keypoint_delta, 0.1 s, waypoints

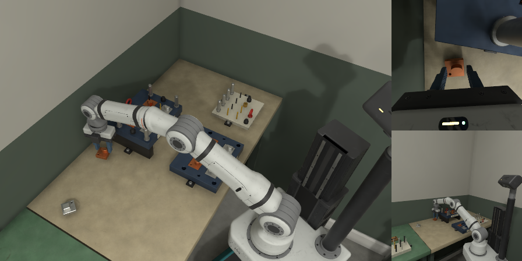R -325 1103 895, 0 100 0, 97 0 -26, 44. Base. Camera 1142, 3 74 67, 100 -4 0

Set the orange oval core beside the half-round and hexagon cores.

R500508500500500501500500500 B500500500
